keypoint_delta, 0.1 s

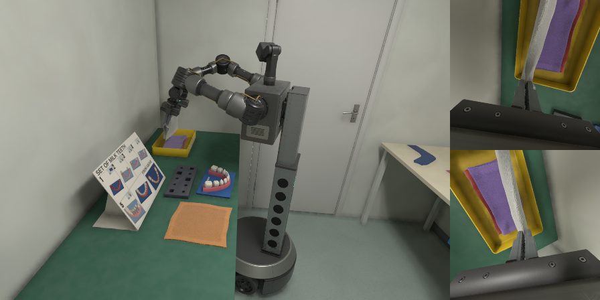R -306 576 1771, -30 95 5, -94 -31 15, 4. L -336 577 1587, -30 95 5, 94 31 -16, 4. Base. Camera 1588, 2 43 90, 100 -6 0

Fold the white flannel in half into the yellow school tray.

R479507527481495497490495492 L495507526482494496491495491 B500500500
